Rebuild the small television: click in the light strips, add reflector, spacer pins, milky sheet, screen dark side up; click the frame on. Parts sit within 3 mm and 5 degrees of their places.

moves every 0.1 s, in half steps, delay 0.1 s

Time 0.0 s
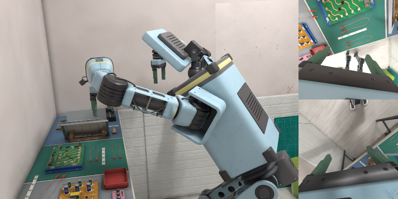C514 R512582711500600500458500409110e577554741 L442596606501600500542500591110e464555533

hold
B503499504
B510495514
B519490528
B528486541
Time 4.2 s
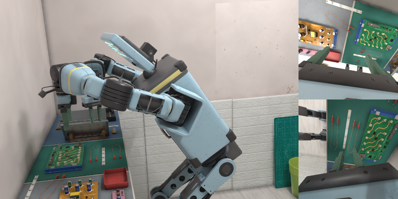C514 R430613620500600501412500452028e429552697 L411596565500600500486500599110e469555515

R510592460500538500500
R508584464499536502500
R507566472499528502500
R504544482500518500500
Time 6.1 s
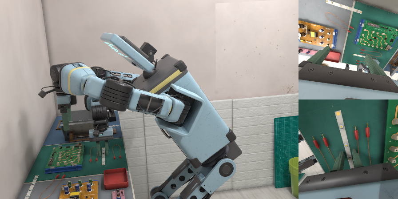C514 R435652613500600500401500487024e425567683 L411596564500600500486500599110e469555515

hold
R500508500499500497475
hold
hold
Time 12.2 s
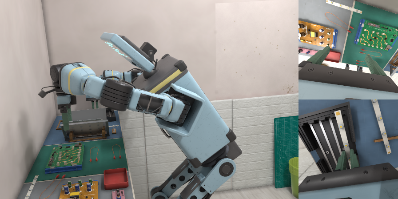C514 R401642775500600496402499482013e479585774 L411596564500600500486500599110e469555515

R501516498
R499510502498500499500
R499504506500500500500
R498504504504500502500
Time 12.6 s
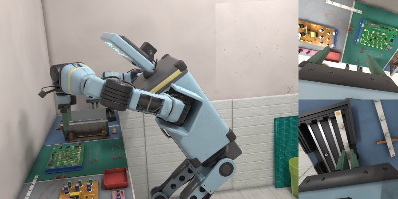C514 R401645775500600493402499482013e478586774 L411596564500600500486500599110e469555515

R499506502508500502500
R500510500508500502500
R500512500506500501500
R499512502504500500500
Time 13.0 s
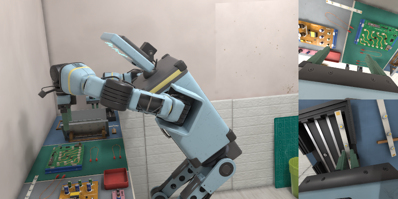C514 R401647776499600498402499482013e479586774 L411596564500600500486500599110e469555515

R500512500
R500510500
R500508500
hold
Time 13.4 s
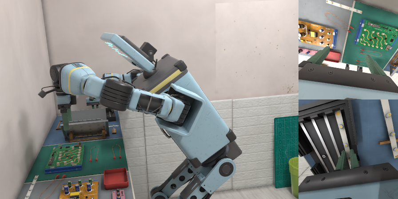C514 R401649776499600500402499482013e478586774 L411596565500600500486500599110e469555515

hold
hold
R500500500500500500510
R500500500500500500506
hold
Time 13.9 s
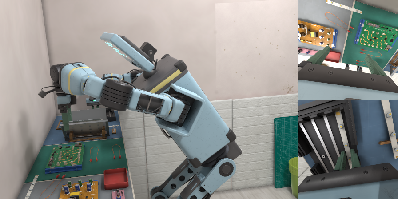C514 R401649776499600500402499482022e478586774 L411596565500600500486500599110e469555515

hold
R501498498
R501494498
R501492498501500498488
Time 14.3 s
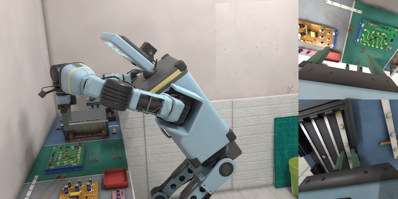C514 R401649776500600500402499482019e478586774 L411596565500600500486500599110e469555515

hold
hold
hold
R500506500
R500518500
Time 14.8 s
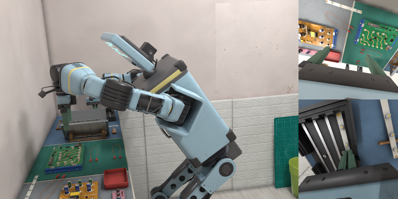C514 R401648775500600500402500482003e478586774 L411596565500600500486500599110e469555515

R500524500
R500528500
R502534501
hold
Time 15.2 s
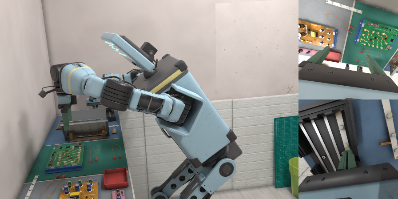C514 R401650775499600500402499482003e478586774 L412596564500600501486499599110e469555515

hold
R500512500
R500490500
R496460498
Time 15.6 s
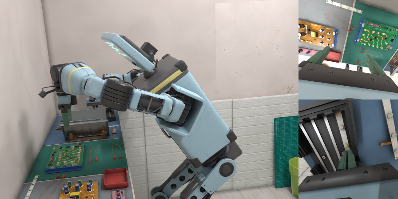C514 R401650775500600500402500482003e478586774 L412596564500600501486500599110e469555515

R489436490499498502508
R468448469499490502500
R444474451500482500515
R430490442500480500500e431484469
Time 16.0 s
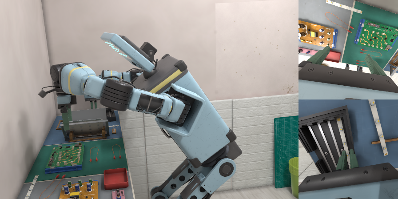C514 R398640772500600500402500479011e475585773 L412596564500600500486500599110e469555515

R431494440500480500506e430484465
R436494443502480501500
R444498449502482501503
R456498461500486500500
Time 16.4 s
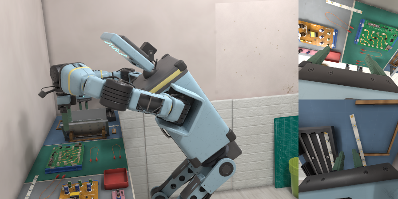C514 R383638760500600500407500464025e460582765 L411596564501600500486500599110e469555515

R470498475500490500500
R485498489
hold
R500500500
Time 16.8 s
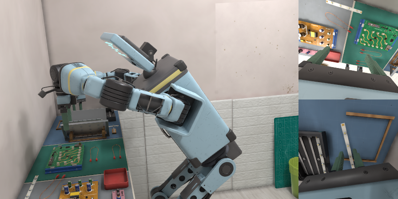C514 R376638754500600500410500457028e453582760 L411596564500600500486500599110e469555515

hold
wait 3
R494522513504500502497
R489542523509500504500
R491546520509500504500
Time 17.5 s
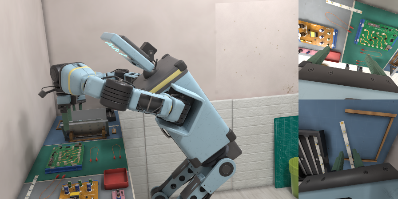C514 R376641755499600502409500457025e453582760 L411596564500600500486500599110e469555515

R494540513505500503500
R497534507
R498528504
R502518501
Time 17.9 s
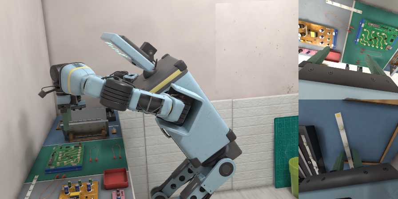C514 R374649758498600506409500458025e452585759 L411596564500600500486500599110e469555515

R500506500
hold
hold
R500500500500500500475
hold
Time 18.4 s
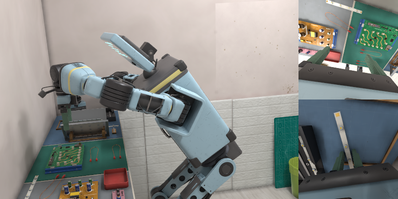C514 R374651758497600506409500458025e452586759 L411596564500600500486500599110e469555515

hold
hold
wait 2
R504476502
R509454504500502500500
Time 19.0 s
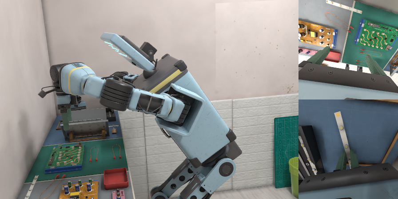C514 R374651758497600506409500457013e452586759 L411596565500600500486500599110e469555515

R532450517498508499500
R557458529496514498500
R574470540496516498500
R579484542496516498500
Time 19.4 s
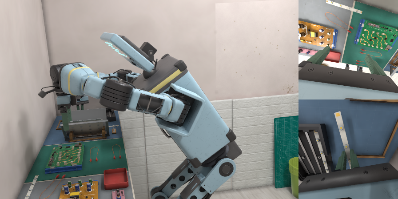C514 R381641762498600505407500463013e459584765 L411596564500600500486500599110e469555515

R581494543495516497500
R581496543495518497500
R576500541496516498500
R567502536496514498500
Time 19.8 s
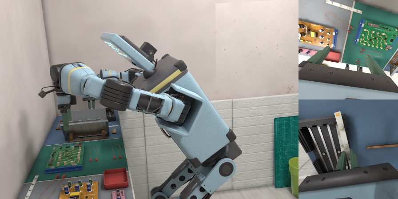C514 R399639771499600502403500475013e476585773 L411596564500600500486500599110e469555515

R544512523496510498500
R521520512
R505516504
R500506500
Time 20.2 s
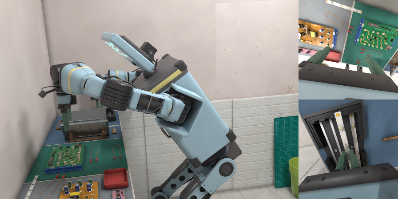C514 R409641777500600500402500482013e486586776 L411596565500600500486500599110e469555515

hold
hold
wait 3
R501508503505502503500
R501518503512502503500
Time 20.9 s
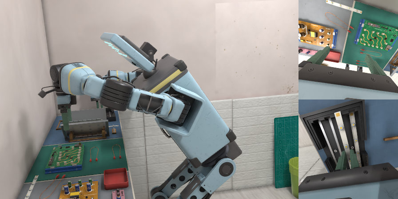C514 R409642777500600500402500482013e486586776 L411596565500600500486500599110e469555515

R501520503510500503500
R500516500
R499508497
R501504494
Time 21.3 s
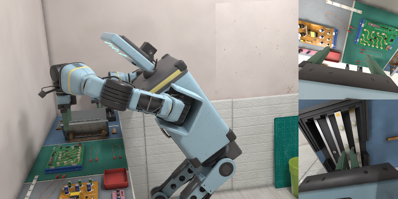C514 R409645777499600505402499483013e487587776 L411596564500600500486500599110e469555515

R503504495496500500500
R501506498492500498500
R500510500492500498500
R500512500494500499500
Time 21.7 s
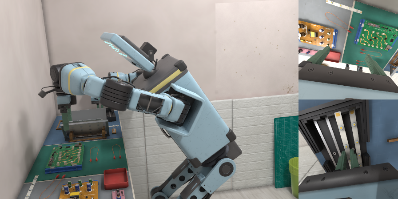C514 R410646776499600503402499483013e487587776 L411596565500600500486500599110e469555515

R500510500
R500508500
R500508500
R500506500498500499500
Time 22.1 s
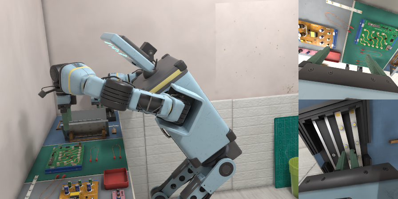C514 R409649776499600500402499483013e487587776 L411596565500600500486500599110e469555515

hold
hold
hold
R500500500500500500510
R500500500500500500506
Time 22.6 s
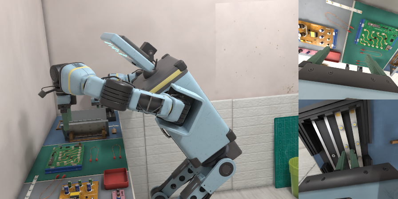C514 R409649776500600499402499483013e487587776 L411596564500600500486500599110e469555515

hold
hold
R500498500
R499494502502500501500
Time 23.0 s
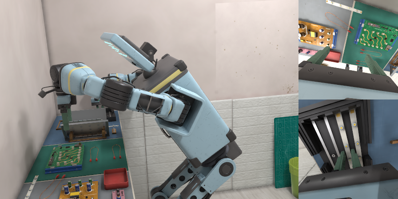C514 R409649776500600499402500483019e487587776 L411596564500600500486500599110e469555515

R499492502503500499488
R499496502
hold
hold
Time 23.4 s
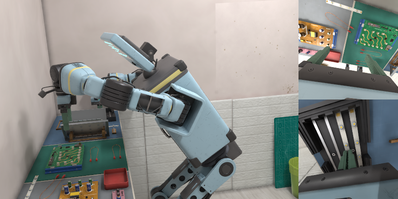C514 R409648776500600500401500483003e486587776 L411596564500600500486500599110e469555515

R500506500
R501516498
R501524498
R502530501
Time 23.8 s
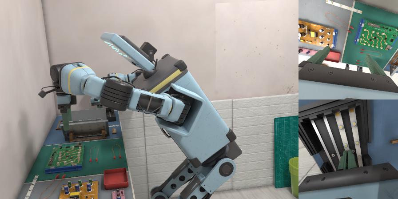C514 R409650776500600500401500483003e486587776 L412596564500600500486500599110e469555515

R502534501
hold
hold
R503508499
R501482498499502497505
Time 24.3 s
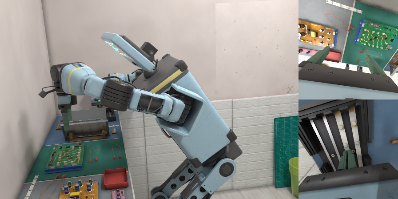C514 R409650776499600501401499483003e486587776 L412596564500600501486499599110e469555515

R500448491498508499500
R503426479500516500511
R504440460500532500500
R503464444500550500508
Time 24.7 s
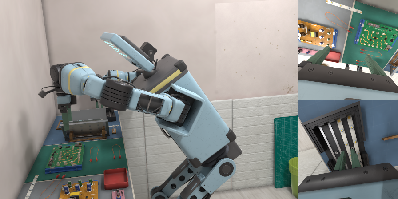C514 R410639773500600500400500492017e487586776 L412596564500600500486500599110e469555515

R505478429500560500500
R506482423500564500503
R507486426498562499500
R507494430498558499500
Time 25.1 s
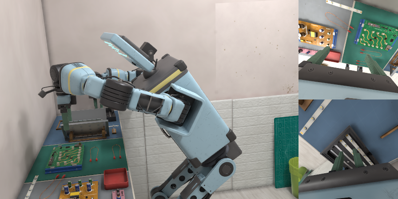C514 R411634758500600500407500536028e486586776 L411596564500600500486500599110e469555515

R506498436500554500500
R504500440500550500500
R504506436498554499500
R505510429498560499500
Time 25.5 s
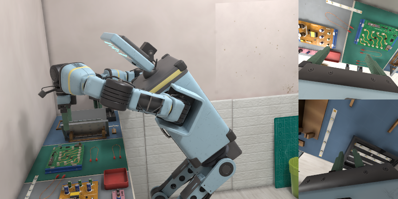C514 R412633744500600500429500570028e482585775 L411596565500600500486500599110e469555515

R506516427500562500500
R505520429500560500500e469494490 Le500500500
R504520440498550499500
R504516455500540500500
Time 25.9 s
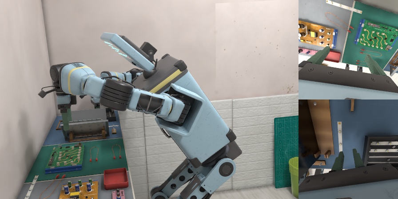C514 R413637728500600500466500594028e476585773 L411596564500600500486500599110e469555515

R504514469500530500500
R501508479499520502500
R501504489
hold
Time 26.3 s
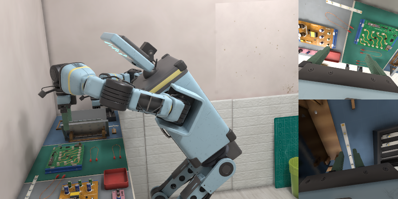C514 R413640722499600500485500599028e472585772 L411596565500600500486500599110e469555515

hold
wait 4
R516520503500502500497
R530540508
R528544507
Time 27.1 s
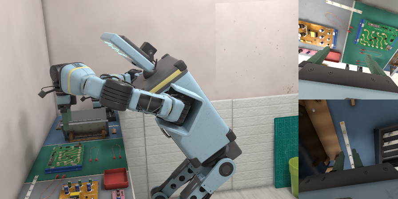C514 R415643722499600500486500599025e473585772 L411596564500600500486500599110e469555515

R516538503
R507534499
R503530499
R500518500
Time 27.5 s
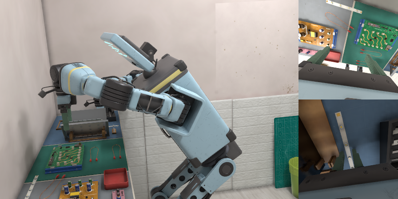C514 R418651723500600500486500599025e476587773 L411596564500600500486500599110e469555515

hold
hold
R499504502498500499475
hold
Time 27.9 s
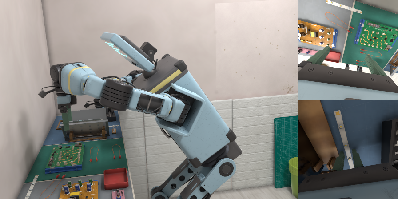C514 R419652723500600500486500599025e476588773 L411596564500600500486500599110e469555515

R500504500500500500500
R500504496
hold
hold
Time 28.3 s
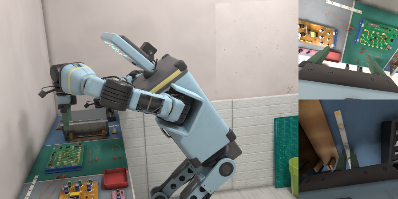C514 R418652723500600500486500599013e476588773 L411596564500600500486500599110e469555515

R500478504500504500500
R499452511500510500500
R499442526500524500500
R499448539500538500500
R498456546500544500500
